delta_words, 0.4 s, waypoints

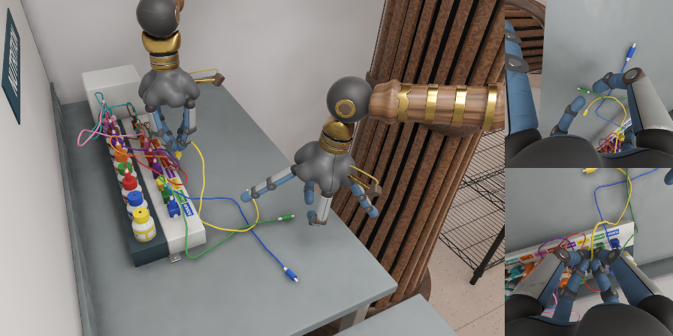R -175 523 740, 2 99 -12, -56 -8 -82, 0, tips 0 -11 179, 11 0 179, 0 9 179, -9 0 178. L 131 613 610, -15 99 1, 1 2 -100, 26, tips 0 23 162, 143 0 160, 0 -23 163, -146 0 158. Base. Camera 1562, 0 63 78, 100 -1 0

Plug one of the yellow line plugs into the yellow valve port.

R left 48 down 29 near 12 tipaway 4 cw 1 tipleft 1 close 1t500519488i471500479m501471479r527500481 L right 5 down 23 away 50 ccw 18 tipright 9 open 1t500500500i503500497m500500500r500500500 B500500500
